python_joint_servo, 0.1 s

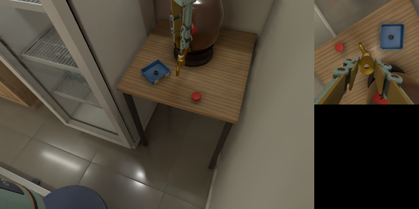R joints 27 45 90 0 45 -167, 793 -385 236, -1 0 -100, 64 77 0, 36. Torso joints 165. Base. Camera 207 -575 720, 49 28 -83, 37 -92 -9
arm.servo_j([0.466, 0.792, 1.572, -0.003, 0.783, -2.910])
arm.gripper.move(0.036)
torso.move(0.165)
base.move(0.000, 0.000, 0.000)

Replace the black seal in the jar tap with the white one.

arm.servo_j([0.467, 0.797, 1.573, -0.003, 0.777, -2.910])
arm.gripper.move(0.028)
